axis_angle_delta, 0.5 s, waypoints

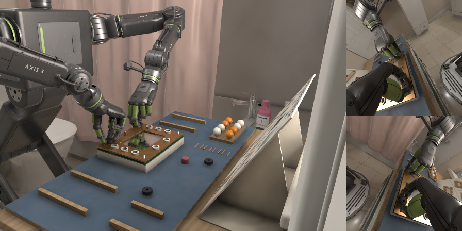R 351 -78 64, -1 0 -100, 14 99 0, 15, tips 12 31 123, 24 59 124, 6 64 125, -10 42 57, -22 42 52. L 352 72 64, 1 0 -100, -15 99 0, 13, tips 21 -33 124, 23 -61 125, 5 -61 124, -10 -42 57, -22 -42 52. Base. Camera 894 -661 423, -46 82 -34, 87 50 3

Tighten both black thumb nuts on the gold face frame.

right position: 0.5 0.0 0.0; rotation: -0.01 -0.01 1.00 20.1; gripper: 2.7; thumb: -0.2 -0.6 0.1; index: 0.1 0.8 0.0; middle: 0.0 0.7 0.1; ring: 0.1 -0.1 0.2; little: 0.0 -0.1 0.1
left position: 0.0 0.0 0.0; rotation: 0.02 0.02 1.00 19.8; gripper: 2.5; thumb: 0.0 0.7 0.1; index: 0.0 -0.7 0.0; middle: 0.0 -0.7 0.1; ring: 0.1 0.1 0.2; little: 0.1 0.0 0.0
base: 0.0 0.0 0.0
